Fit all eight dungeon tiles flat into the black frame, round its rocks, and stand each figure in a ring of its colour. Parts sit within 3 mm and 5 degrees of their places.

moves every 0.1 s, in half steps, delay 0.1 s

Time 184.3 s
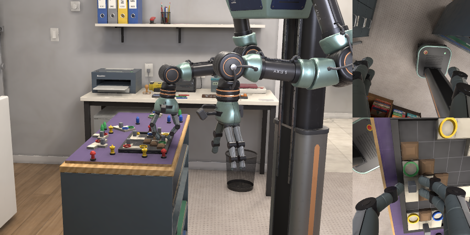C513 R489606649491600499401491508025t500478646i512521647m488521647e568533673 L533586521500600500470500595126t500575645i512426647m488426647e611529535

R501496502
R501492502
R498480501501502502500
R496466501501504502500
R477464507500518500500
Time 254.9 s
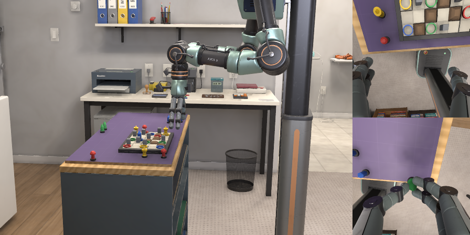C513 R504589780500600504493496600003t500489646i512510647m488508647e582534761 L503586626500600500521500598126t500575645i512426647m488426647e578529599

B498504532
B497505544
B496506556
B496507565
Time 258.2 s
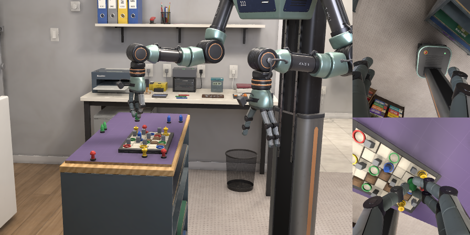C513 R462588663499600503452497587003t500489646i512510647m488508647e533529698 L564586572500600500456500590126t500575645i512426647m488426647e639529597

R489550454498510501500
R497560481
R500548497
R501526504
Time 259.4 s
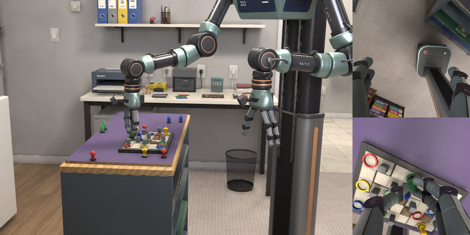C513 R459601651499600503459497591003t500489646i512510647m488508648e525523690 L564586572500600500456500590126t500575645i512426647m488426647e639529597

R501508502
R501506502
R501504502
hold
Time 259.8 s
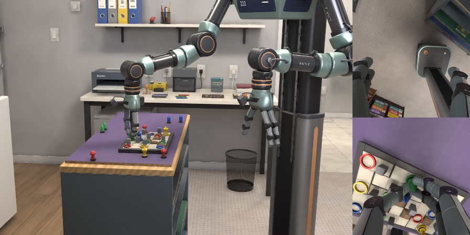C513 R459603651499600503459497591003t500489646i512510647m488508648e525523690 L564586572500600500456500590126t500575645i512426647m488426647e639529597

hold
R501498502t500504498i500497499m500497499
Rt500501500i500499500m500499500
Rt500499500i500501500m500501500
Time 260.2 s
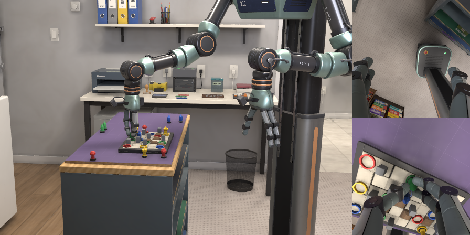C513 R458603651499600503459497591003t500489646i512511647m488508648e524523690 L564586572500600500456500590126t500575645i512426647m488426647e639529597

Rt500498500i500502500m500502500
Rt500497500i500503500m500504500
Rt500496500i500505500m500505500
Rt500490499i500511499m500514499
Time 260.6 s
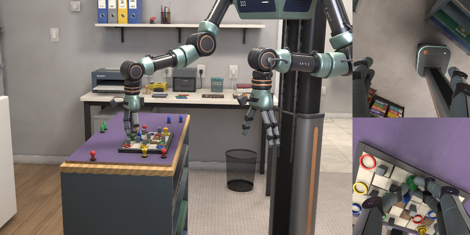C513 R458603651499600503459497591008t500486646i512513647m488511648e524523690 L564586572500600500456500590126t500575645i512426647m488426647e639529597

Rt500492499i500508499m500511499
Ri500505500m500507499
Rt500498500
R501496502
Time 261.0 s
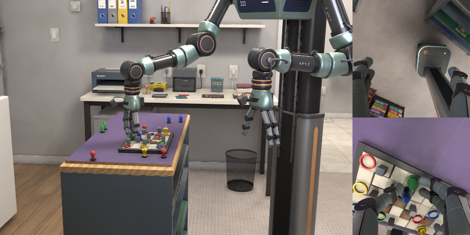C513 R458603651499600503459497591026t500478645i512521646m488521647e524523690 L564586572500600500456500590126t500575645i512426647m488426647e639529597

R501492502
R501484502
R503470503
R505456509
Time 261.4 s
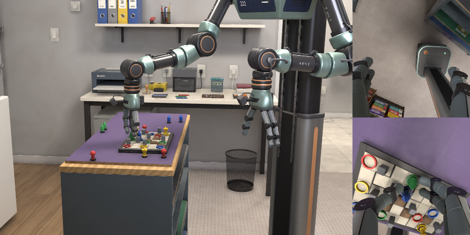C513 R458601651499600503459497591026t500478645i512521647m488521646e525523690 L564586572500600500456500590126t500575645i512426647m488426647e639529597

R516460531500502500500
R529472557502504499500
R544488589502504499500
R551494610500506500500
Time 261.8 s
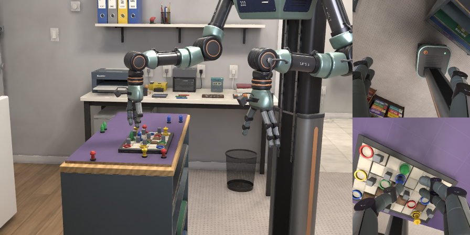C513 R462594658499600503461497592026t500478645i512521647m488521646e531527694 L564586572500600500456500590126t500575645i512426647m488426647e639529597

R559500619500506500500
R559500621500506500500
R559500621502506499500
R558498620502506499500
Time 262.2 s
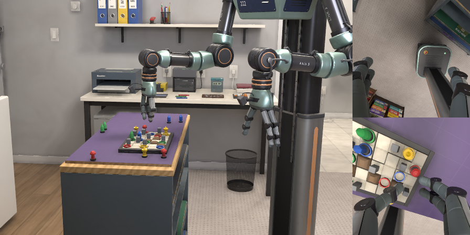C513 R474594682498600503464497593026t500478645i512521647m488521646e545535712 L564586572500600500456500590126t500575645i512426647m488426647e639529597

R559500619500506500500
R559500619500506500500
R559500621502508499500
R559498621500508500500
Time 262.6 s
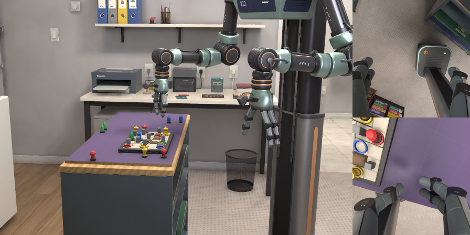C513 R486594706499600503468497595026t500478645i512521647m488521646e555533739 L564586572500600500456500590126t500575645i512426647m488426647e639529597

R558504620500506500500
R559510619500506500500
R558520614500506500500
R553526605500506500500
